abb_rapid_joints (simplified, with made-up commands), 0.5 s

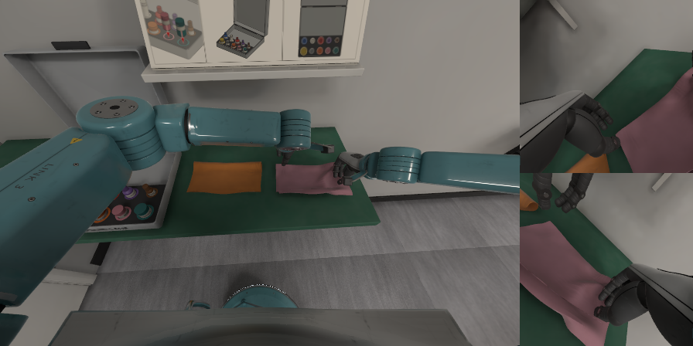R joints 98 63 -113 122 -146 56 -100, 498 -263 19, 0 0 -100, 100 4 0, 12, tips 15 33 125, 21 60 125, 4 60 125. L joints 94 -1 -96 85 46 -84 93, 540 -76 73, 0 0 -100, -100 -4 0, 24, tips 15 -27 124, 21 -67 125, 4 -66 126. Torso joints 227. Base. Camera 175 0 491, 59 0 -81, 0 -100 0
T_ROB_R: MoveAbsJ [98.0,62.7,-113.4,121.9,-145.6,55.5,-100.4], v10, fine, tool0;
T_ROB_R: g_MoveTo 11.7;
T_ROB_R: Set_thumb [15.0,33.2,124.5];
T_ROB_R: Set_index [20.9,59.9,125.4];
T_ROB_R: Set_middle [4.0,59.9,125.2];
T_ROB_L: MoveAbsJ [94.4,-0.7,-96.3,84.9,46.4,-83.8,92.7], v10, fine, tool0;
T_ROB_L: g_MoveTo 24.3;
T_ROB_L: Set_thumb [15.3,-27.2,124.3];
T_ROB_L: Set_index [21.4,-66.8,125.5];
T_ROB_L: Set_middle [4.5,-66.2,125.6];
Set_torso [226.7];
Set_base [0.0,0.0,0.0];

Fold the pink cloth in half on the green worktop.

T_ROB_R: MoveAbsJ [100.0,63.8,-116.0,124.4,-146.7,56.0,-98.9], v30, fine, tool0;
T_ROB_R: g_MoveTo 11.8;
T_ROB_R: Set_thumb [15.0,33.2,124.0];
T_ROB_R: Set_index [20.9,60.1,125.5];
T_ROB_R: Set_middle [4.1,59.5,124.9];
T_ROB_L: MoveAbsJ [94.6,-0.7,-96.1,85.1,46.5,-84.1,92.7], v10, fine, tool0;
T_ROB_L: Set_thumb [15.2,-27.4,124.5];
T_ROB_L: Set_index [21.4,-66.7,125.5];
T_ROB_L: Set_middle [4.5,-66.1,125.7];
Set_torso [225.2];
Set_base [0.0,0.3,0.0];
